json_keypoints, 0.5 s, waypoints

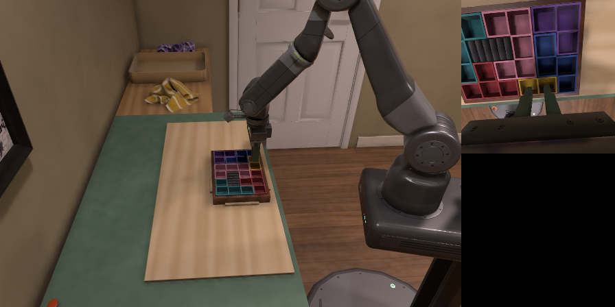R 501 -137 67, 1 0 -100, 26 -96 0, 20. Base. Camera 394 816 746, 16 -80 -57, -98 -20 0
{"arm": {"points": [500.5, -136.9, 186.7, 496.0, -117.9, 66.6, 506.4, -156.3, 66.8]}, "base": [0.0, 0.0, 0.000]}

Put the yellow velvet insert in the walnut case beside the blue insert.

{"arm": {"points": [502.6, -121.0, 274.1, 492.5, -82.7, 154.0, 513.5, -159.7, 154.2]}, "base": [0.0, 0.1, 0.000]}
